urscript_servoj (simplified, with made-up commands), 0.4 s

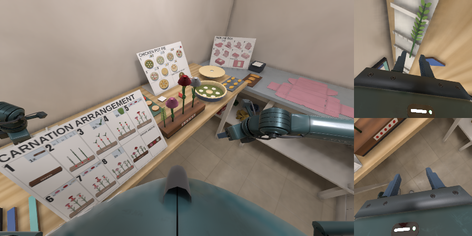R joints 87 68 -105 132 -128 58 55, 419 -217 120, 47 17 -86, 35 -94 0, 66. L joints 77 77 -99 68 -119 67 -36, 413 701 72, 1 53 -85, -65 -64 -41, 34. Torso joints 453. Base. Head 0 46. Camera 110 0 533, 70 0 -72, 0 -100 0
right: servoj([1.5220, 1.1953, -1.8294, 2.3110, -2.2273, 1.0162, 0.9540])
right: rq_move(101)
left: servoj([1.3401, 1.3380, -1.7260, 1.1916, -2.0855, 1.1629, -0.6365])
left: rq_move(175)
set_torso([0.453])
set_base([0.000, 0.000, 0.0000])
set_head([0.0015, 0.8008])

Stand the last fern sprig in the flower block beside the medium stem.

right: servoj([1.5221, 1.1943, -1.8292, 2.3106, -2.2271, 1.0167, 0.9543])
left: servoj([1.3240, 1.3270, -1.7290, 1.1622, -2.0772, 1.1390, -0.6442])
left: rq_move(198)
set_base([0.000, 0.000, -0.0004])
